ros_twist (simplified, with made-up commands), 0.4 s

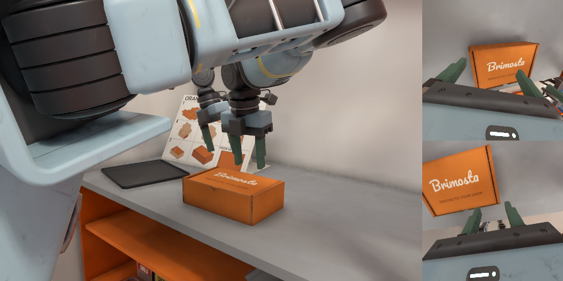R 517 -64 155, 15 0 -99, 12 -99 2, 52. L 607 118 151, 7 -29 -95, -16 -95 28, 110. Base. Camera -78 -561 361, 67 71 -20, 73 -69 -1

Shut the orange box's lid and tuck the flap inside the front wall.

right_twist: {linear: {x: -0.014, y: -0.116, z: 0.053}, angular: {x: 0.00, y: -0.01, z: 0.00}}
right_gripper: {position: 0.072}
left_twist: {linear: {x: -0.073, y: 0.189, z: 0.068}, angular: {x: 0.28, y: -0.01, z: 0.21}}
left_gripper: {position: 0.110}
cmd_vel: {linear: {x: 0.000, y: 0.000}, angular: {z: 0.000}}
